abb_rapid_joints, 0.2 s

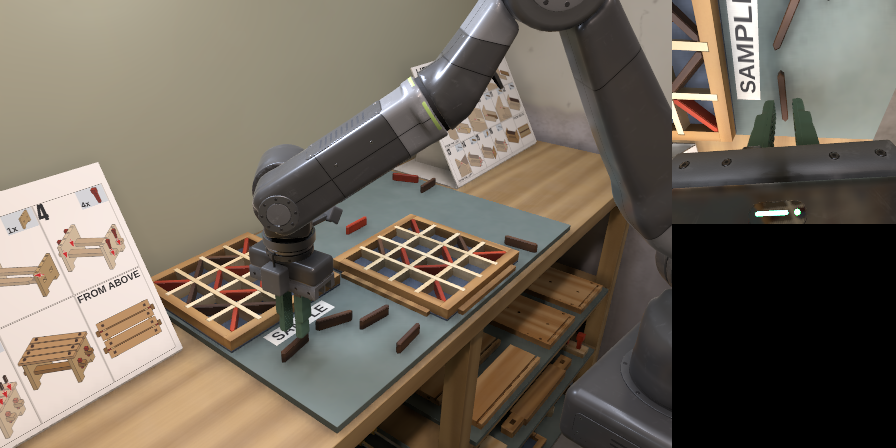R joints -48 45 79 0 56 124, 471 353 61, 0 0 -100, -97 -24 0, 18. Torso joints 487. Base. Camera -85 767 575, 66 -59 -46, -67 -74 -1
MoveAbsJ [-47.5,44.6,79.4,0.0,56.2,123.5], vmax, fine, tool0;
g_MoveTo 17.8;
Set_torso [486.7];
Set_base [0.0,0.0,0.0];

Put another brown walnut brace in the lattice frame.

MoveAbsJ [-47.6,45.7,80.0,0.0,54.5,123.5], vmax, fine, tool0;
